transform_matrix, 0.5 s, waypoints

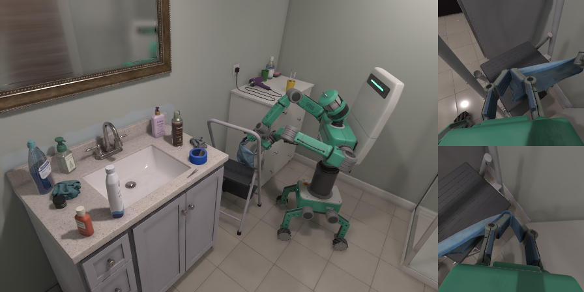R 667 -138 645, 63 -3 -78, 17 -97 18, 3. L 551 -30 644, 68 47 -56, 67 -72 21, 2. Base. Camera 635 1697 1742, 10 -84 -53, -98 -16 7
right matrix: 0.758 0.170 0.629 0.667 0.242 -0.970 -0.030 -0.138 0.605 0.175 -0.777 0.645; gripper: 0.003
left matrix: 0.304 0.665 0.682 0.551 0.519 -0.716 0.467 -0.030 0.799 0.211 -0.563 0.644; gripper: 0.002
base: 0.000 0.000 0.000

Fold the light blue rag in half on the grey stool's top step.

right matrix: 0.713 0.236 0.660 0.726 0.244 -0.966 0.082 -0.081 0.657 0.103 -0.747 0.595; gripper: 0.000
left matrix: 0.299 0.662 0.687 0.609 0.516 -0.718 0.468 0.026 0.803 0.215 -0.556 0.594; gripper: 0.000
base: 0.000 -0.001 0.000
